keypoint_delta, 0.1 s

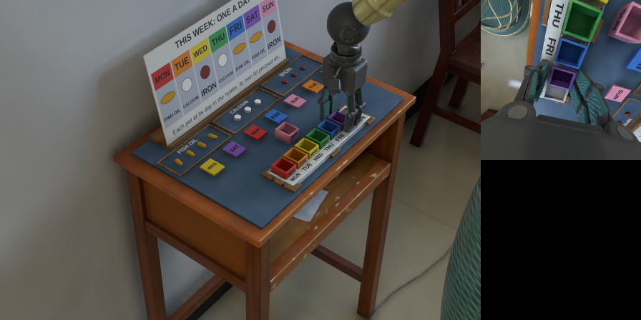R 206 1088 1373, 0 100 0, -77 0 63, 50. Camera 1929, -1 66 75, 100 1 0

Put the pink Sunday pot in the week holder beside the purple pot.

R500495499499501501499500501
